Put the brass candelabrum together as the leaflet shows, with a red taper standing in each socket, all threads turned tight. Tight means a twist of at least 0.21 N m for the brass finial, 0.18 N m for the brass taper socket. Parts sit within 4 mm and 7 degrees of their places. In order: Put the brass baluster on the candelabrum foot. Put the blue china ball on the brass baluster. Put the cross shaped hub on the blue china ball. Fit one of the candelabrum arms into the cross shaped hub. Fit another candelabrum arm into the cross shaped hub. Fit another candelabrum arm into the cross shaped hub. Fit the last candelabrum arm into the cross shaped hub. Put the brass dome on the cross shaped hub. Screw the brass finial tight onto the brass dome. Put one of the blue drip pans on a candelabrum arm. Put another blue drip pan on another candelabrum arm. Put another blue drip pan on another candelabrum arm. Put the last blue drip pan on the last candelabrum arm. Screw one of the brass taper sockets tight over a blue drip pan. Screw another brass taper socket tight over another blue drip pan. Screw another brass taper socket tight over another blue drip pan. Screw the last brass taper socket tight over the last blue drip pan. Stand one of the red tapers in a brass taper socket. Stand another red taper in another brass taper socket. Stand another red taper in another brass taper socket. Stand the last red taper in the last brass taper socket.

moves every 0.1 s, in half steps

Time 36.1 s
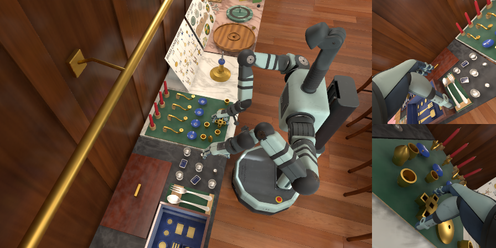C555 R542825476501600499403501526079t513494604i520585606m505585605r492534556e566717500 L524744380501600500598499483081t513510603i518411604m503411605r489410602e596711338

R504502502
R504500500500500500500t500505500i500497500m500495500
Rt500505500i500497500m500495500
Rt500506500i500496500m500495500
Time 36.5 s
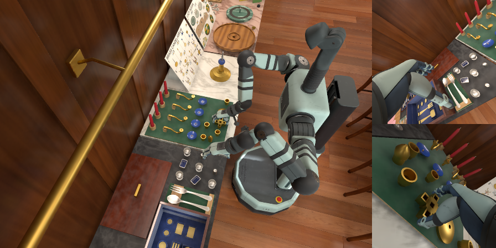C555 R542825476501600499403501525066t513501604i520580606m505579605r492534556e566718499 L524744380501600500598499483081t513510603i518411604m503411605r489410602e596711338

Rt500506500m500500499
Rt500501500i500502500
Rt500509500i500498500m500496500r500500499
Rt500518500i499493501m500491500r500500497
Rt501524499i499489501m500488500
Rm500488499
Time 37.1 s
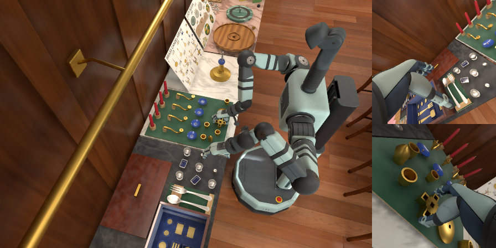C555 R542825476501600499403501525062t513504605i520578606m505578605r492534553e566718499 L524744380501600500598499483081t513510603i518411604m503411605r489410602e596711338

R502496502t501523498i500490500m500487499r500500498
R502482506500504500500r500500498
R502464512500512500500r500500498
R504442540500540502500
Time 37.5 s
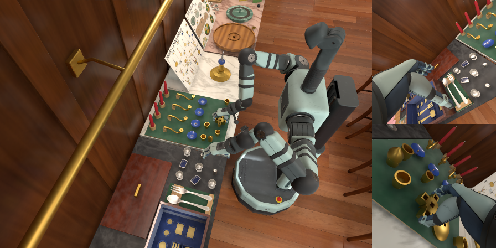C555 R542820478501600499406501533062t513504605i520578606m506578605r492534551e567715500 L523744380501600500598499483081t513510603i518411604m503411605r489410602e596711338

R509424570500570502500r500500498
R509420592500588500500
R509424604500592500500e528444532
R509428608500590500500r500501498e536438522
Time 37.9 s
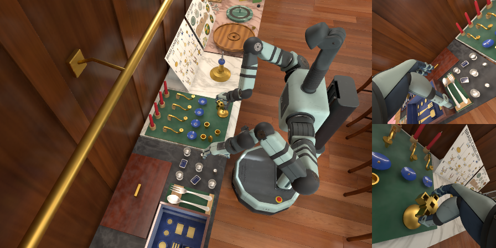C555 R543804498500600500444500583062t513504605i520578606m506578605r492534549e572703506 L524744380501600500598499483081t513510603i518411604m503411605r489410602e596711338

R511430608500586500500e536446530
R511432610500580500500e532456542
R511434612500572500500e532462540
R511438614500562500500r500501499e530470542
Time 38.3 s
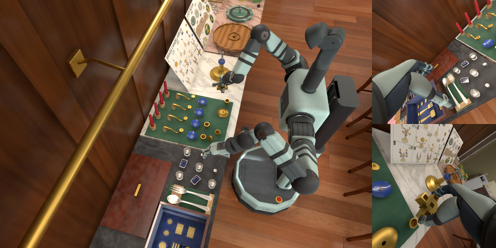C555 R544790522500600500499500600062t513504605i520578606m506578605r492535547e580692514 L524744380501600500598499483081t513510603i518411604m503411605r489410602e596711338

R511440614500552500500e530474538
R511442614500538500500e532474530
R511444614500524500500
R513448616500512500500
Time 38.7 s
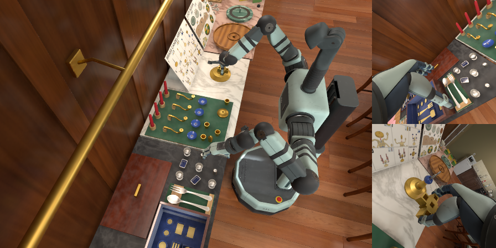C555 R545778547500600500525500597062t513504605i520578606m506578605r492536547e587686523 L524744380501600500598499483081t513510603i518411604m503411605r489410602e596711338

R513452618502504500500
R511458620
R511464620
R511480614
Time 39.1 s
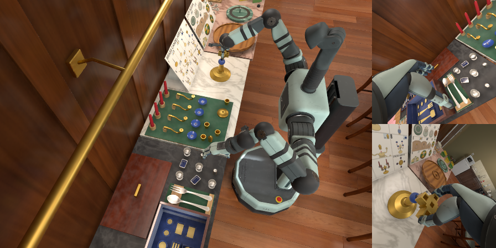C555 R547770574500600500526500597062t513504605i520578606m506578605r492536547e594685533 L524744380501600500598499483081t513510603i518411604m503411605r489410602e596711338

R511496600
R509514568
R504524534
R502518510
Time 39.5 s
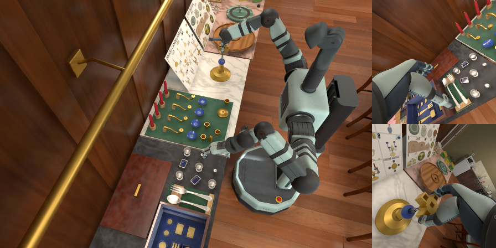C555 R548773587500600500525499597062t513504605i520578605m506578605r492536547e594688540 L524744380501600499598499483081t513510603i518411604m503411605r489410602e596711338

hold
hold
hold
hold
hold
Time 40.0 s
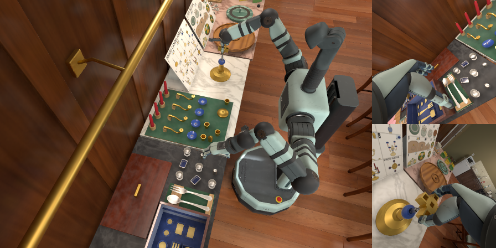C555 R548774586500600501525499597062t513504605i520578605m506578605r492536547e594689540 L524744380501600499598499483081t513510603i518411604m503411605r489410602e596711338

hold
hold
hold
R502498498
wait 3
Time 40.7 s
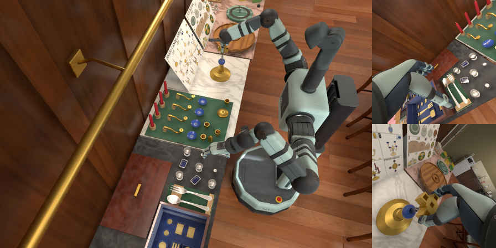C555 R548774586500600501525499597062t513504605i520578605m506578605r492536547e593689540 L524744380501600499598499483081t513510603i518411604m503411605r489410602e596711338

R504504498498500498500
R502512498496500494500
R502518500
R502520500
